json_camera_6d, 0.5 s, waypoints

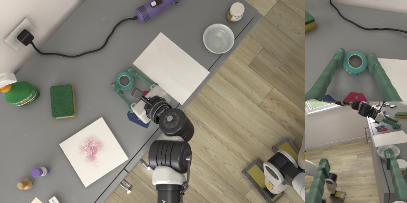R 397 -261 910, -55 82 17, -81 -57 15, 124. L -84 -63 1027, -58 -51 63, 72 -69 11, 53. Camera 1832, 1 -15 -99
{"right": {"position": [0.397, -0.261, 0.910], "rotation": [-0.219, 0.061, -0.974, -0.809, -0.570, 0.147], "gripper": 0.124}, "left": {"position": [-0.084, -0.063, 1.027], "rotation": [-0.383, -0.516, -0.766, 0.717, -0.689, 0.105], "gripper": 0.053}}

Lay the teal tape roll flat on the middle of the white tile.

{"right": {"position": [0.397, -0.261, 0.910], "rotation": [-0.219, 0.061, -0.974, -0.809, -0.570, 0.147], "gripper": 0.124}, "left": {"position": [-0.084, -0.063, 1.027], "rotation": [-0.383, -0.516, -0.766, 0.717, -0.689, 0.105], "gripper": 0.042}}
